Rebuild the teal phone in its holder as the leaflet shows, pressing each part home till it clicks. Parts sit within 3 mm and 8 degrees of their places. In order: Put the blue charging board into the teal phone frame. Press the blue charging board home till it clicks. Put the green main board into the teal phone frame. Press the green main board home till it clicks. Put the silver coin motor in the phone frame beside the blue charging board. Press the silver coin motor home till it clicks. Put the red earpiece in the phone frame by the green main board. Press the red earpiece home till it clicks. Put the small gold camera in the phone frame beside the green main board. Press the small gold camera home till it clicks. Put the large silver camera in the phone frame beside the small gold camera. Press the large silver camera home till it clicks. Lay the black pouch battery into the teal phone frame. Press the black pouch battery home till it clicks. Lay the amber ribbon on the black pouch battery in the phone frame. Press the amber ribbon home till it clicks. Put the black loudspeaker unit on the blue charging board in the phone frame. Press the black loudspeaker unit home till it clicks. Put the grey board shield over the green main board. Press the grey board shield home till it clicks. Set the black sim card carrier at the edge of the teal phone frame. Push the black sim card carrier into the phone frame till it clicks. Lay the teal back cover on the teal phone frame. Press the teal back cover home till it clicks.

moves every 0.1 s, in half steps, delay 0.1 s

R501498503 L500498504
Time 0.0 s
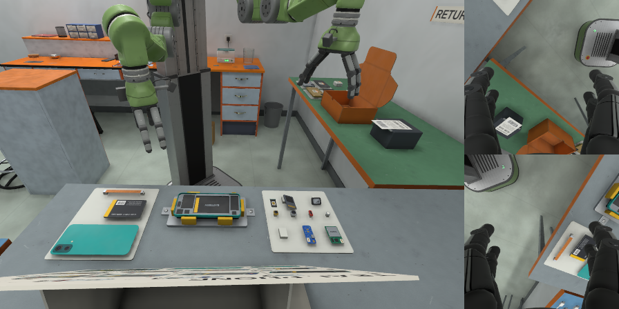C534 R446577387501600500547499412126t518426647i518574647m482574647r482426647e441529463 L571547409500600499429500570126t518574647i518426647m482426647r482574647e540501478

hold
hold
R498498504
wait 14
R504498502 L501500503499502497500t500499500i500501500m500501500r500499500
R516496494500496500500t500506500i500494500m500494500r500506500 L504510500499516488500t500494500i500506500m500506500r500494500
R531494485500490500500t500512500i500489500m500489500r500511500 L508518501496532479500t500488500i500512500m500512500r500488500
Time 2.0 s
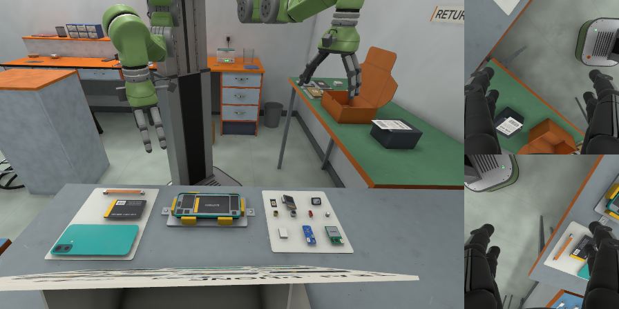C534 R447577386501600500547499412126t518426647i518573647m482573647r482427647e441529463 L571547409502600499430502572126t518573647i518427647m482427647r482573647e540502478

R548490475498486499500t500511500i500489500m500489500r500511500 L501520512498552471500t500489500i500511500m500511500r500489500
R562490468499484502500t500509499i500490499m500490499r500510499 L490518522502568466500t500491500i500511500m500511500r500489500
R568488465499480502500t500506500i500489500m500489500r500511500 L483514534506578466500t500494500i500511500m500511500r500489500
R569486463500480500500t500505500i500489500m500489500r500511500 L479510539511582465500t500495500i500511500m500511500r500489500
R565488467498482499500t500505500i500488500m500488500r500512500 L478508540516584468500t500495500i500511500m500511500r500489500
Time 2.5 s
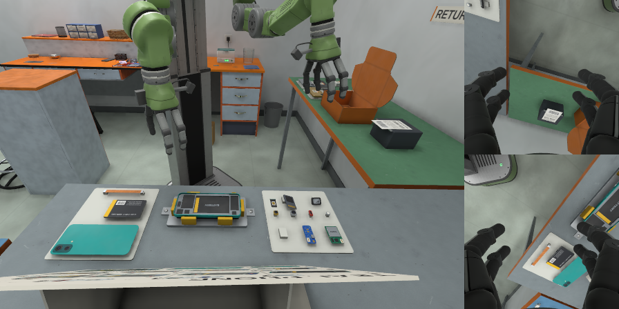C534 R462575378500600500560500420097t518442647i518555647m482555647r482445647e445528453 L570552413528596491485514598096t518557647i518445647m482445647r482555647e531514487

R556490472498482499500t500507499i500489497m500489497r500511497 L477508542520586470500t500493500i500504500m500504500r500496500
R542492479498486499500t500508500i500489493m500489493r500511493e512498479 L476506544523584473500t500492500i500504500m500504500r500496500e469524561
R528492486498492499500t500508500i500489489m500489489r500511489e507502488 L476506544527584473500t500502500e473516560
R515494496500496500500t500509497i500495493m500495493r500505493 L474504543529584474500t500499500i500509500m500509500r500491500
R504498500t500509493i500496493m500496493r500504493 L474506543532582473500t500498500i500501500m500501500r500499500
